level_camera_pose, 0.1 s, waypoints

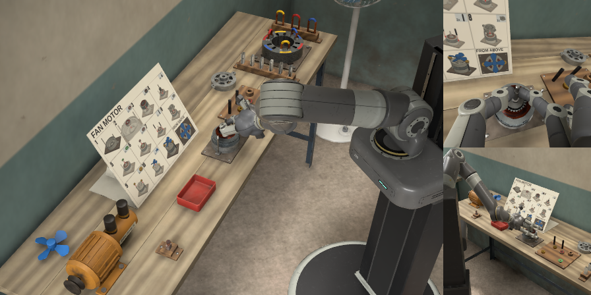R 12 1336 1563, -60 56 57, 66 -5 75, 3, tips 0 -15 175, 30 95 176, 0 11 177, -30 104 173. Base. Camera 1442, 0 68 73, 100 1 0
R503834641440556557566495575003t500500500i500500500m500500500r500500500 B500500500

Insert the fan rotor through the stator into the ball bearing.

R503835641440556557566495575000t500518492m500473486r500504498
